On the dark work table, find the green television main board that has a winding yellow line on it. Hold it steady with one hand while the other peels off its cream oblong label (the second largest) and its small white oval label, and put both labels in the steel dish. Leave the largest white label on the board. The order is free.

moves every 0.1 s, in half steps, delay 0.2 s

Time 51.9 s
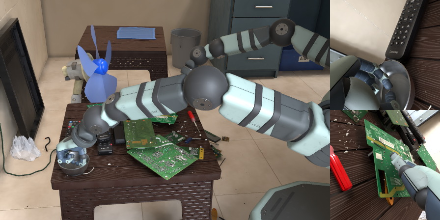C528 R514660555505600497413503450025t547587562i522621581m504629585r485621582e598587553 L438658461500600500592500462000t515473591i518458594m505463562r492466556e520580425

Li499506500
Li499506500
Li499506499
Li500505500
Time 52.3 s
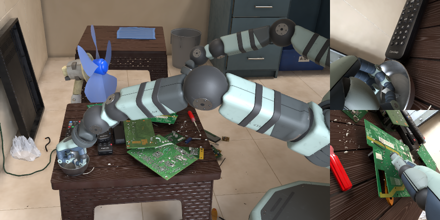C528 R514660555505600497413503450025t547587562i522621581m504629585r485621582e598588553 L438658461500600500592500462000t515473591i517464595m505463562r492466556e520580425

Li500502501
hold
L500498500502500506500t500499500i500497502
L500492500506500515500t500501500i500500499
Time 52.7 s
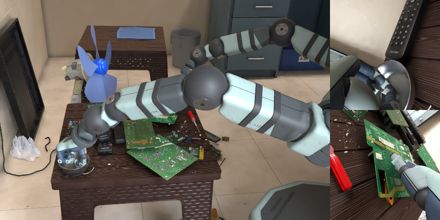C528 R514660555505600497413503450025t547587562i522621581m504629585r485621582e598588553 L438658461500600500592500462000t514474591i517465598m505463562r492466556e520580425

L498484501511500524500
L497484503511500526500i500500499e505492459
L495488504511500524500t500502500e502500468
L491492505509500518500i500498500e501504481
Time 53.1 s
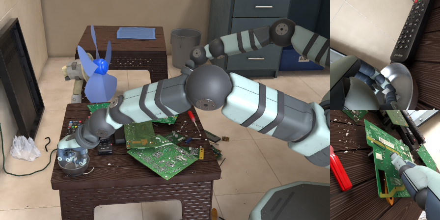C528 R514660555505600497413503450025t547587562i522621581m504629585r485621582e598587553 L437655461485599506591516462000t515475591i517465597m505463562r492466556e521578419

L491494505505500511500t500504500i500490499
L493494504502500506500t499507501i498484497
L495494504t499508500i498484496
L494492502t499508499i498484497
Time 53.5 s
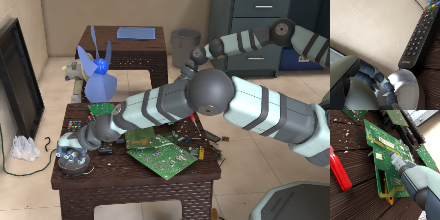C528 R514660555505600497413503450025t547587562i522621581m504629585r485621582e598588553 L436654462476597510589526463007t514479591i516456596m505463562r492466556e521578417

L496492501t499509500i498486498
L497492503t499510504i498487499
L497492503t499511508i498488500
L495492504t500511511i499489505
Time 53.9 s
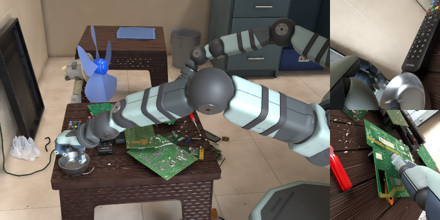C528 R514660555505600497413503450025t547587562i522621581m504629585r485621582e598588553 L435652463476597510589526463028t513490592i514437592m505463562r492466556e522578417

L494492502
L495492504i500496503
L497494503t500501501
L497496503
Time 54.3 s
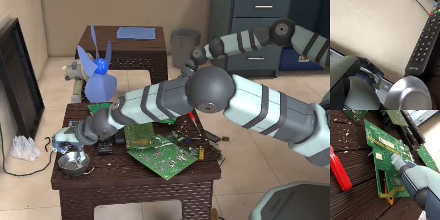C528 R514660555505600497413503450025t547587562i522621581m504629585r485621582e598588553 L434650463476597510589526463044t513501603i512426597m505463562r492466556e522577418

L496496501
L497498503
hold
hold
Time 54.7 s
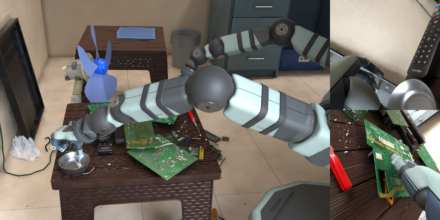C528 R514660555505600497413503450025t547587562i522621581m504629585r485621582e598588553 L433649463476597510589526463044t513501603i512426597m505463562r492466556e522577418

L500502500
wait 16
Rm500474520
hold
hold
hold
hold
hold
Rm501474520
hold
hold
hold
hold
hold
L493512506495500489500
L488522509490500480500
L486526510489500476500
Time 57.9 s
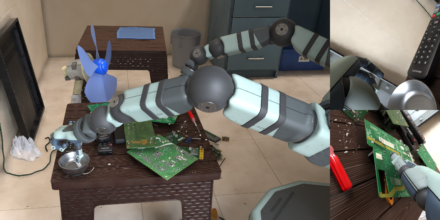C528 R514660555505600497413503450025t547587562i522621581m503629585r485621582e598588553 L433649463476597510589526463044t513501603i512426597m505463562r492466556e521578420

L488524508492500479500
L489522505494500487500
L495520504498500492500
L499514502
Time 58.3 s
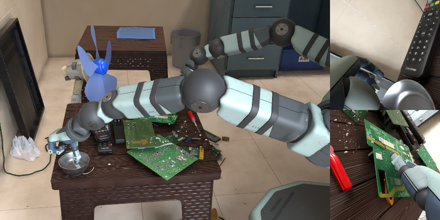C528 R514660555505600497413503450025t547587562i522621581m504629585r485621582e598587553 L430654465492600504592509462044t513501603i512426597m505463562r492466556e518585429

L498510501
hold
Lt500500499
Lt500499499
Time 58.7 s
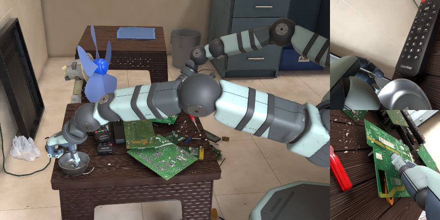C528 R514660555505600497413503450025t547587562i522621581m504629585r485621582e598587553 L430657465494600503592507462044t513502603i512426597m505463562r492466556e518587429

Lt500498498
Lt499498497
Lt500498497
Rm501474520 Lt500499497
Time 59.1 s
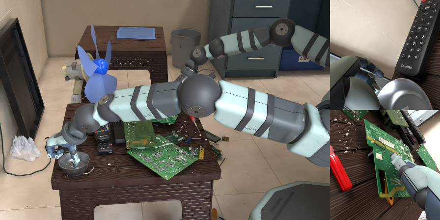C528 R514660555505600497413503450025t547587562i522621581m504629585r485621582e598587553 L430657465494600503592507462043t513500602i512426597m505463562r492466556e518587429

Lt500498497
Lt500498497
Lt500498498
L500500500
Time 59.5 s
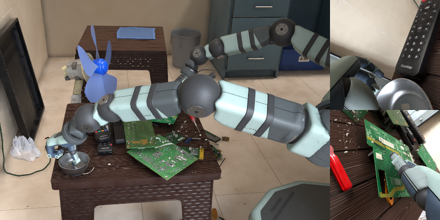C528 R514660555505600497413503450025t547587562i522621581m504629585r485621582e598587553 L430657465494600503592507462041t513498598i512426597m505463562r492466556e518587429

L500496500
L500492500
L501488502
L501484502
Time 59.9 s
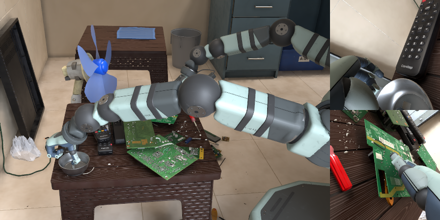C528 R514660555505600497413503450025t547587562i522621581m504629585r485621582e598587553 L430656465494600503592507462039t513496596i512426597m505463562r492466556e518586429

L502480499
L502484499
hold
hold
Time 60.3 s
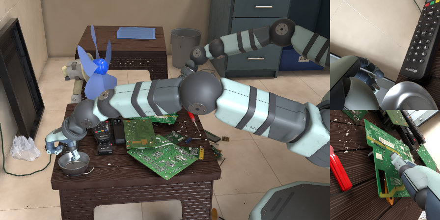C528 R514660555505600497413503450025t547587562i522621581m504629585r485621582e598587553 L430652465494600503592507462039t513496596i512426597m505463562r492466556e519584429

hold
hold
L499498498504500514500
L501494496509500526500
Rm501474520 L502492493513500532500
